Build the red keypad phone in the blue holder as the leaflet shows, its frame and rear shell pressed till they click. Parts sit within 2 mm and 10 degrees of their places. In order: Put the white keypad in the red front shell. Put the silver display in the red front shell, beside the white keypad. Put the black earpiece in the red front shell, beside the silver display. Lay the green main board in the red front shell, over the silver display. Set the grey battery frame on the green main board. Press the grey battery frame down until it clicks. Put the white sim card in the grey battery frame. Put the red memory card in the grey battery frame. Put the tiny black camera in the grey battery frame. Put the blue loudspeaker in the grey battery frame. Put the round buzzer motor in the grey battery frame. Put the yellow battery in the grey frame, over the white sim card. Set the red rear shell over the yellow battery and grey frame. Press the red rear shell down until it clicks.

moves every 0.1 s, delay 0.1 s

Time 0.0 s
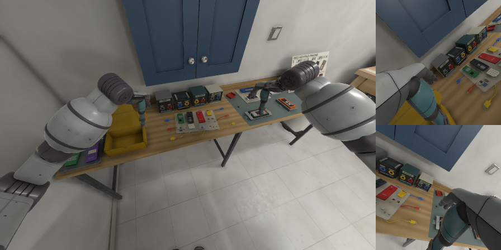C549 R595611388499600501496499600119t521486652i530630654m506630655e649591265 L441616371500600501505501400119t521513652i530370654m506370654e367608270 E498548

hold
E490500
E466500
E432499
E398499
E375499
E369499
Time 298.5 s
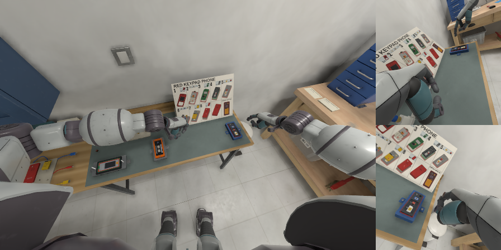C556 R606665354500600500485500599000t544596617i540636650m507550580e665582230 L488665343507600495437500422001t524458633i527426636m509446592e361590290 E502556

B491529508
R500500500 B490531509
B490532509
B490534509
B489535509
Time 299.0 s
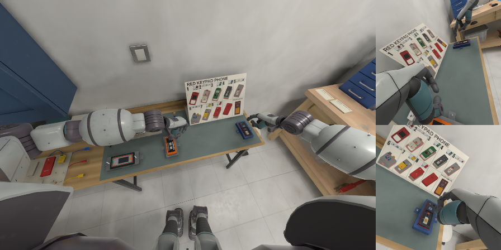C556 R607665354500600500485500599000t544596617i540636650m507550580e665582230 L488665343507600495437500422001t524458633i527426636m509446592e361590290 E502556

L500500500 B488537510
B488538510
B488539511
B488540511
B487541511
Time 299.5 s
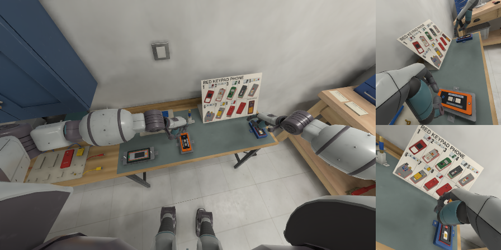C556 R607665354500600500485500599000t544596617i540636650m507550580e666582230 L488665343507600495437500422001t524458633i527426636m509446592e362590290 E502556

B487542511
B487543511
B487543512
B486543512
B486543512
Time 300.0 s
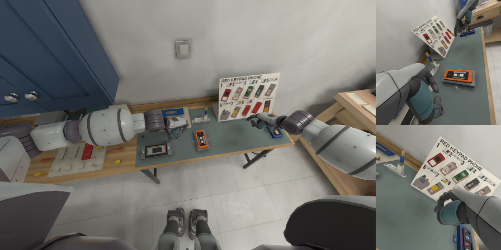C556 R607665354500600500485500599000t544596617i540636650m507550580e666582230 L488665343507600495437500422001t524458633i527426636m509446592e362590290 E502556

B487543511
B487543511
B487543511
B487542511
B487541511
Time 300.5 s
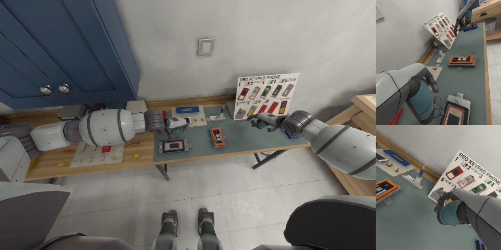C556 R607665354500600500485500599000t544596617i540636650m507550580e666582230 L488665343507600494437500422001t524458633i527426636m509446592e362590290 E502556

B487541511
B487540511
B488539511
B488537510
B489536510
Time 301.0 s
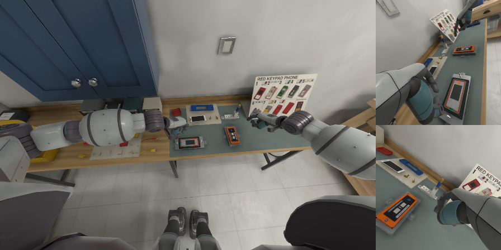C556 R607665354500600500485500599000t544596617i540636650m507550580e666582230 L488665343507600495437500422001t524458633i527426636m509446592e362590290 E502556

B489535509
B490533509
B490532508
B491530508
B492528508
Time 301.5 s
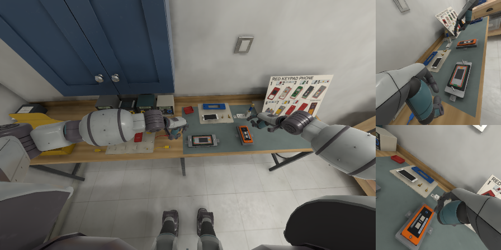C556 R607665354500600500485500599000t544596617i540636650m507550580e666582230 L488665343507600495437500422001t524458633i527426636m509446592e361590290 E502556

B492525507
B493523506
B493522505
B494520505
B495517505
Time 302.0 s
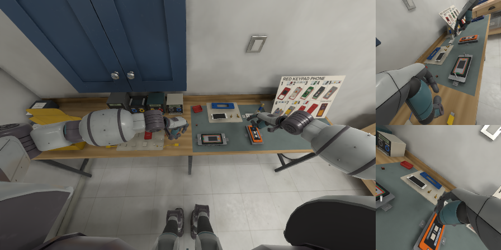C556 R607665354500600500485500599000t544596617i540636650m507550580e665582230 L488665343507600495437500422001t524458633i527426636m509446592e361590290 E502556

B496514504
B496512503
B497510503
B498507502
B499504501
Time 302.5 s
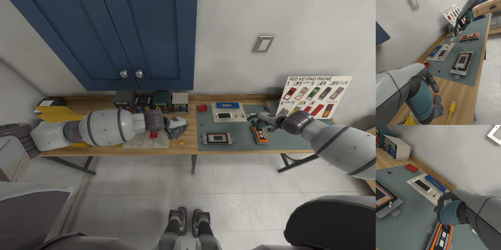C556 R607665354500600500485500599000t544596617i540636650m507550580e664582230 L488665343507600495437500422001t524458633i527426636m509446592e360590290 E502556

hold
hold
hold
L494502499
L486504498
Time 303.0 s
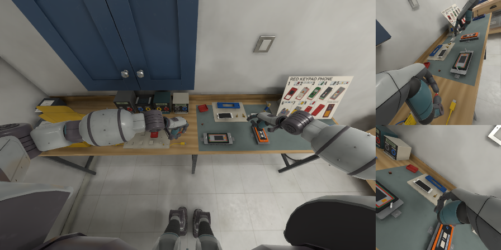C556 R606665354500600500485500599000t544596617i540636650m507550580e663582230 L488665343507600495437500422001t524458633i527426636m509446592e359590289 E502556

L476508496
L469511494
L461514493500499500500
L456515492
L456515492500499500500e477482474
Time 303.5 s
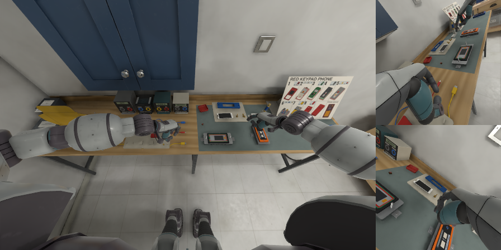C556 R607665354500600500485500599000t544596617i540636650m507550580e664582230 L473670341507600495437500422001t524458633i527426636m509446592e352587281 E502556

L461515493e481483478
L471516495
L481517497
L490516498
L496512500
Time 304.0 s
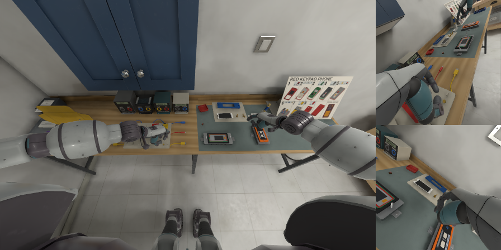C556 R607665354500600500485500599000t544596617i540636650m507550580e664582230 L458678338507600495438500422001t524458633i527426636m509446592e344580270 E502556

hold
L500502500
L500500500
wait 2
L501505499500499500500
L503509498
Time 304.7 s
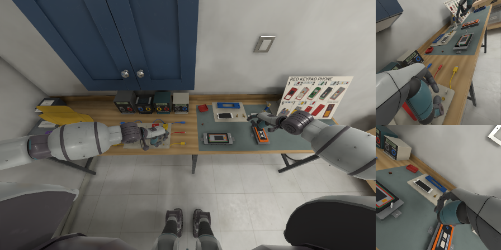C556 R607665354500600500485500599000t544596617i540636650m507550580e664582230 L457680338507600495438500422001t524458633i527426636m509446592e344581270 E502556

L504514497
L503515498
L502514499
L501509500
L500505500
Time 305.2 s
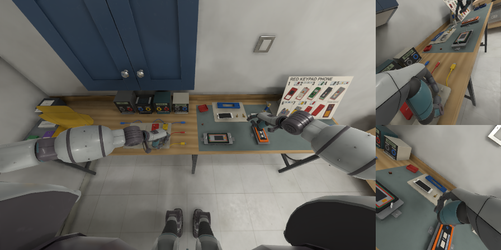C556 R607665354500600500485500599000t544596617i540636650m507550580e664582230 L459686337507600495438500421001t524458633i527426636m509446592e346586270 E502556

hold
hold
Lt500499500i500502500
Lt500496500i500505500
hold
Lt500496500i501505500
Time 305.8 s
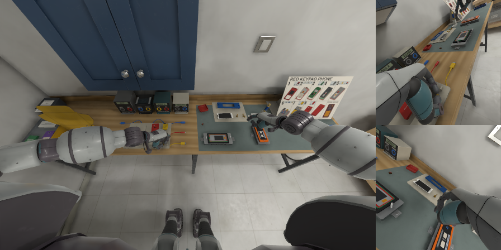C556 R607665354500600500485500599000t544596617i540636650m507550580e664582230 L459688337507600495438500421000t524456633i527428636m509446592e346586270 E502556

Lt500497500i501505500
Lt500500499i500502499
Li500501498m500500498
Lt501500499m500500497
Lm500500497
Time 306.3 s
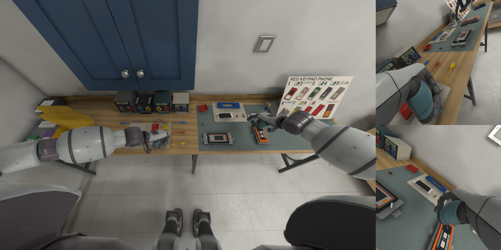C556 R607665354500600500485500599000t544596617i540636650m507550580e664582230 L459688337507600495439500421000t524455633i527431636m509446592e346586270 E502556

Lt500498500i500501500m500500498
hold
Lm500500499
hold
hold
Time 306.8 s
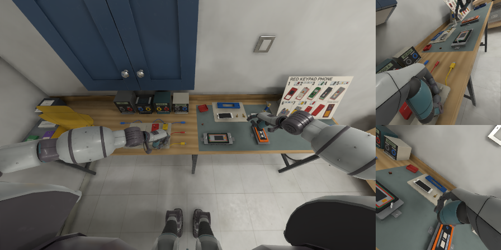C556 R607665354500600500485500599000t544596617i540636650m507550580e664582230 L459688337507600495438500421000t524455633i527431636m509446589e346586270 E502556

L500493500
L501484500
L506473502
L514469504500501500500e501489511
L530471508500505500500
